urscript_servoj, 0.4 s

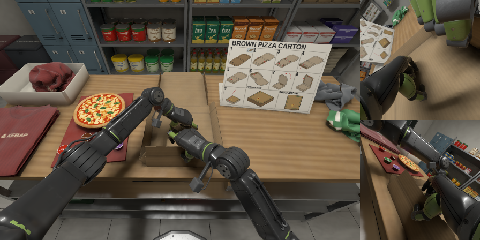R joints 4 13 -29 125 25 -58 -7, 408 9 73, 32 34 -89, 63 62 46, 27, tips 19 18 106, 16 75 107, 6 44 75, -10 40 66, -22 39 59. L joints 52 8 -48 59 73 -73 -60, 531 -15 -1, 1 -2 -100, 1 100 -2, 26, tips 15 -18 107, 16 -75 108, 6 -43 74, -10 -40 66, -21 -39 60. Torso joints 431. Base. Head 0 49. Camera 98 -1 577, 66 0 -75, 0 -100 0
servoj([0.0705, 0.2317, -0.4995, 2.1889, 0.4311, -1.0038, -0.1257]) # right
rq_move(183) # right
set_thumb([0.019, 0.018, 0.106]) # right
set_index([0.016, 0.075, 0.107]) # right
set_middle([0.006, 0.044, 0.075]) # right
set_ring([-0.010, 0.040, 0.066]) # right
set_little([-0.022, 0.039, 0.059]) # right
servoj([0.9023, 0.1416, -0.8410, 1.0333, 1.2661, -1.2782, -1.0423]) # left
rq_move(185) # left
set_thumb([0.015, -0.018, 0.107]) # left
set_index([0.016, -0.075, 0.108]) # left
set_middle([0.006, -0.043, 0.074]) # left
set_ring([-0.010, -0.040, 0.066]) # left
set_little([-0.021, -0.039, 0.060]) # left
set_torso([0.431])
set_base([0.000, 0.000, 0.0000])
set_head([-0.0016, 0.8502])

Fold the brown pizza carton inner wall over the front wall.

servoj([0.0419, 0.2372, -0.5038, 2.2113, 0.4134, -0.9915, -0.1277]) # right
rq_move(190) # right
set_thumb([0.011, 0.020, 0.105]) # right
set_middle([0.006, 0.043, 0.074]) # right
set_little([-0.021, 0.039, 0.059]) # right
servoj([0.8928, 0.1428, -0.8410, 1.0281, 1.2677, -1.2745, -1.0467]) # left
rq_move(183) # left
set_thumb([0.020, -0.017, 0.109]) # left
set_middle([0.006, -0.044, 0.074]) # left
set_ring([-0.010, -0.040, 0.065]) # left
set_little([-0.021, -0.039, 0.059]) # left
set_base([0.000, 0.000, 0.0002])
set_head([0.0008, 0.8484])
